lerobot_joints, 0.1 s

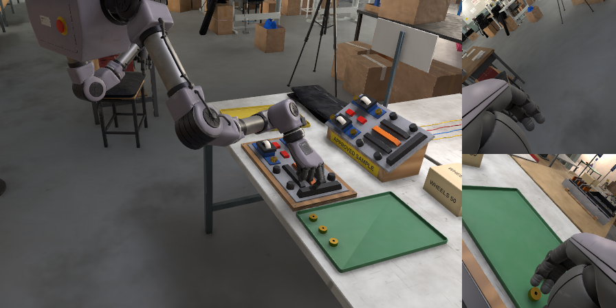R joints -17 44 96 7 -86 107, 307 -615 103, 0 1 -100, -13 -99 -1, 32, tips 15 23 125, 23 70 125, 5 70 125, -11 40 66, -27 38 59. L joints 3 -8 119 -28 -89 28, 441 301 217, 0 0 -100, -79 -61 1, 60, tips 15 -9 124, 24 -84 125, 5 -84 125, -11 -40 66, -27 -38 60. Torso joints 597. Base. Camera -609 -1061 773, 67 55 -50, 64 -76 2
{"right_j1.pos": -16.8, "right_j2.pos": 43.6, "right_j3.pos": 95.7, "right_j4.pos": 6.7, "right_j5.pos": -86.5, "right_j6.pos": 106.8, "right_grip.pos": 34, "right_thumb_x.pos": 14.7, "right_thumb_y.pos": 23.0, "right_thumb_z.pos": 124.5, "right_index_x.pos": 22.6, "right_index_y.pos": 70.3, "right_index_z.pos": 125.4, "right_middle_x.pos": 5.0, "right_middle_y.pos": 70.1, "right_middle_z.pos": 125.1, "right_ring_x.pos": -11.3, "right_ring_y.pos": 40.1, "right_ring_z.pos": 66.1, "right_little_x.pos": -27.1, "right_little_y.pos": 38.0, "right_little_z.pos": 59.2, "left_j1.pos": 2.7, "left_j2.pos": -8.0, "left_j3.pos": 118.9, "left_j4.pos": -28.3, "left_j5.pos": -89.3, "left_j6.pos": 27.6, "left_grip.pos": 62, "left_thumb_x.pos": 15.3, "left_thumb_y.pos": -9.4, "left_thumb_z.pos": 124.1, "left_index_x.pos": 23.9, "left_index_y.pos": -84.1, "left_index_z.pos": 125.2, "left_middle_x.pos": 5.0, "left_middle_y.pos": -84.5, "left_middle_z.pos": 124.9, "left_ring_x.pos": -11.3, "left_ring_y.pos": -39.8, "left_ring_z.pos": 65.9, "left_little_x.pos": -27.1, "left_little_y.pos": -37.8, "left_little_z.pos": 59.6, "t1.pos": 596.8, "forward.pos": 0.0, "left.pos": 0.0, "turn_left.pos": 0.0}

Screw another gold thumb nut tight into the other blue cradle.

{"right_j1.pos": -21.4, "right_j2.pos": 51.2, "right_j3.pos": 92.3, "right_j4.pos": 15.0, "right_j5.pos": -82.8, "right_j6.pos": 114.1, "right_grip.pos": 34, "right_thumb_x.pos": 14.8, "right_thumb_y.pos": 22.9, "right_thumb_z.pos": 124.5, "right_index_x.pos": 22.6, "right_index_y.pos": 70.2, "right_index_z.pos": 125.4, "right_middle_x.pos": 5.0, "right_middle_y.pos": 69.8, "right_middle_z.pos": 125.7, "right_ring_x.pos": -11.4, "right_ring_y.pos": 40.1, "right_ring_z.pos": 66.2, "right_little_x.pos": -27.2, "right_little_y.pos": 38.0, "right_little_z.pos": 59.3, "left_j1.pos": 2.7, "left_j2.pos": -8.1, "left_j3.pos": 118.8, "left_j4.pos": -28.4, "left_j5.pos": -89.2, "left_j6.pos": 27.6, "left_grip.pos": 62, "left_thumb_x.pos": 15.5, "left_thumb_y.pos": -9.1, "left_thumb_z.pos": 124.2, "left_index_x.pos": 24.0, "left_index_y.pos": -83.9, "left_index_z.pos": 125.2, "left_middle_x.pos": 5.0, "left_middle_y.pos": -84.9, "left_middle_z.pos": 124.8, "left_ring_x.pos": -11.5, "left_ring_y.pos": -39.6, "left_ring_z.pos": 65.4, "left_little_x.pos": -27.1, "left_little_y.pos": -37.8, "left_little_z.pos": 59.7, "t1.pos": 596.8, "forward.pos": -0.1, "left.pos": 0.0, "turn_left.pos": 0.0}
